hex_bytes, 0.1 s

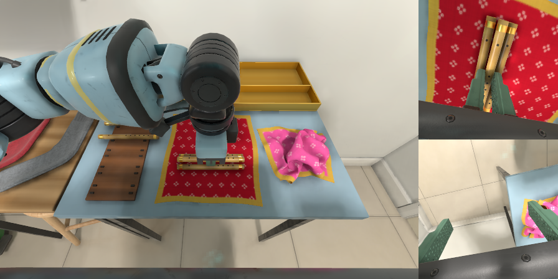R 364 197 92, 0 100 0, -100 0 0, 110. L 3 337 193, 0 100 1, 0 -1 100, 11. Base. Head 0 54. Camera 364, 0 81 58, 100 0 0

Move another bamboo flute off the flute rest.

800800800800800800000800800807800800800EBE800800800800800
